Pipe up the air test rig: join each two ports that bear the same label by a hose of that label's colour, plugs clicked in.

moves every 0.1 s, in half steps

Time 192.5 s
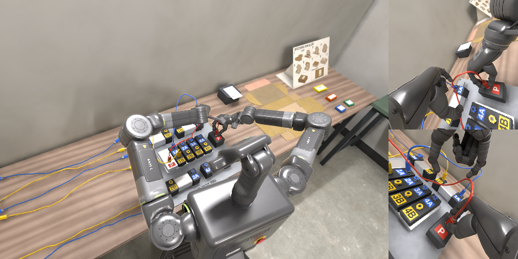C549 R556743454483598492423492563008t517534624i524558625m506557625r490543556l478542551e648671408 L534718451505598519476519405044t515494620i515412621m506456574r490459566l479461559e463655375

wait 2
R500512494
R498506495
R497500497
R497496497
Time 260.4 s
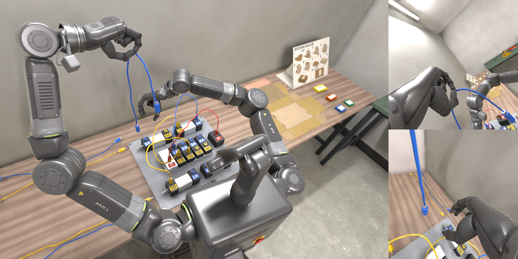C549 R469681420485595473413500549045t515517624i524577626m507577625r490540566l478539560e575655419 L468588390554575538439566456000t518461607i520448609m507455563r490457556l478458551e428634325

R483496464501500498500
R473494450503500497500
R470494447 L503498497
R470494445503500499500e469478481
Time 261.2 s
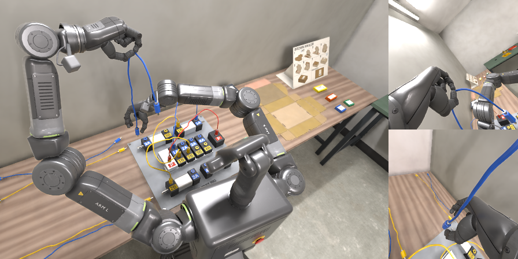C549 R457680401488596476413501549043t515518624i524576626m507575625r490540566l478539560e563648412 L468588390554575538439566456000t518461607i520448609m507455563r490457556l478458551e428634325

R479494463502500501500e477472475
R483496469502500501500e479486482
R490498475
R493496478
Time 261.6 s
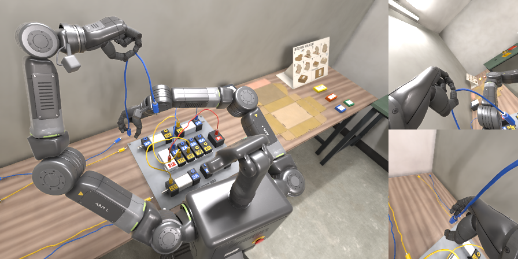C549 R453680394488597477413500549043t515518624i524576626m507575625r490540566l478539560e558644408 L468588390554575538439566456000t518461607i520448609m507455563r490457556l478458551e428634325

R494496485501500498500
hold
hold
R503498499
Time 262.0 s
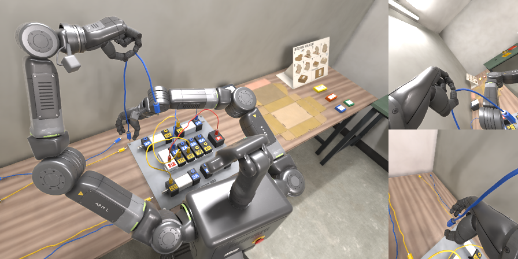C549 R452680392489597477413501549043t515518624i524576626m507575625r490540566l478539560e557644407 L468588390554575538439566456000t518461607i520448609m507455563r490457556l478458551e428634325

hold
hold
hold
hold
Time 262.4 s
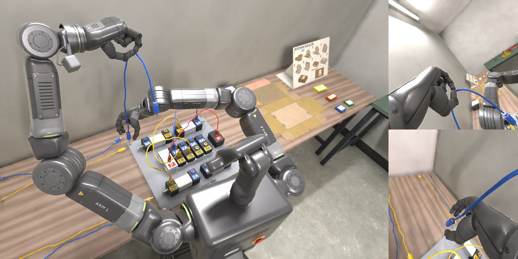C549 R452680392488597477413501549043t515518624i524576626m507575625r490540566l478539560e557644407 L468588390554575538439566456000t518461607i520448609m507455563r490457556l478458551e428634325

hold
hold
hold
hold
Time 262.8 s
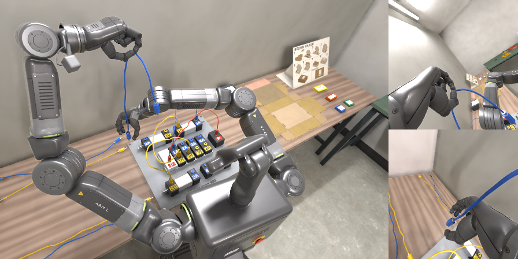C549 R452680392488597477413501549043t515518624i524576626m507575625r490540566l478539560e557644407 L468588390554575538439566456000t518461607i520448609m507455563r490457556l478458551e428634325

hold
hold
hold
hold
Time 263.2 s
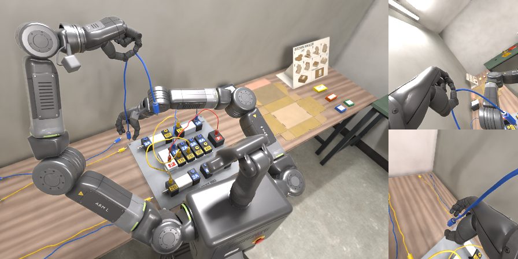C549 R452680392488597477413501549043t515518624i524576626m507575625r490540566l478539560e557644407 L468588390554575538439566456000t518461607i520448609m507455563r490457556l478458551e428634325

hold
hold
hold
hold
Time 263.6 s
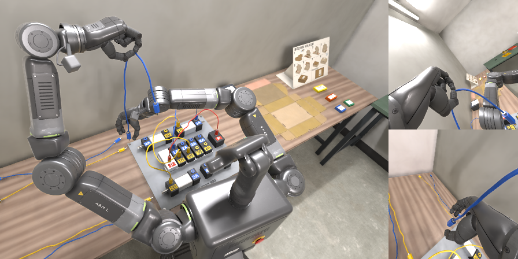C549 R452680392488597477413501549043t515518624i524576626m507575625r490540566l478539560e557644407 L468588390554575538439566456000t518461607i520448609m507455563r490457556l478458551e428634325

hold
hold
hold
hold
